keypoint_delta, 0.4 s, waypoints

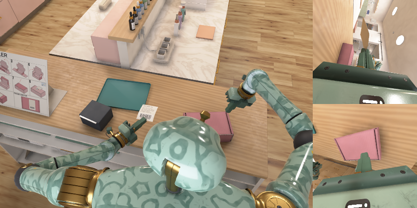R 308 846 676, -31 95 6, 95 31 2, 0. L -74 877 642, 70 0 72, 0 -100 0, 0. Base. Camera 1007, -1 76 64, 100 2 0

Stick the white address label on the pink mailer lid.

R500500500 L656506486478504518478495518 B500500500
